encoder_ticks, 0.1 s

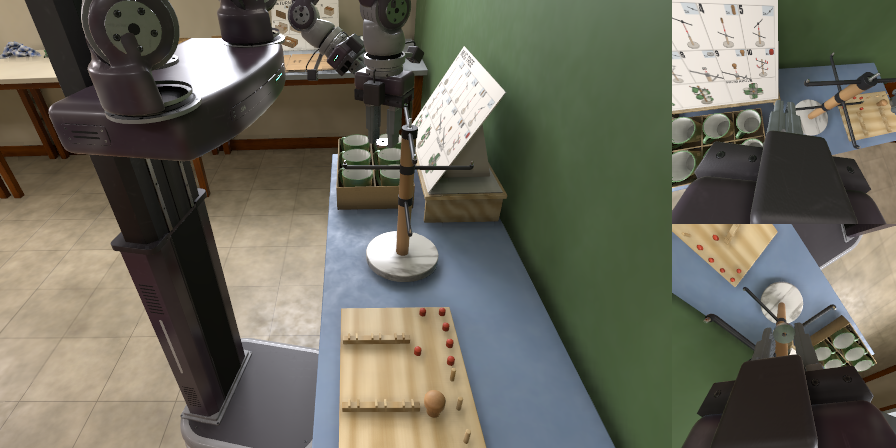R joints -39 28 26 100 1 25 149, 355 50 345, 1 1 -100, -93 36 0, 30. L joints 56 15 51 134 -51 -62 -20, 311 286 369, 77 -9 -63, -11 -99 0, 4. Torso joints 928. Base. Camera 446 -699 686, -20 79 -58, 97 22 -4
1608,2370,2339,3185,2057,2335,3745,30,2683,2220,2631,3573,1470,1339,1819,4,928,0,0,2048

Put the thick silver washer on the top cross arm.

1590,2394,2274,3101,2056,2463,3764,18,2683,2221,2630,3573,1469,1340,1820,7,928,0,0,2048
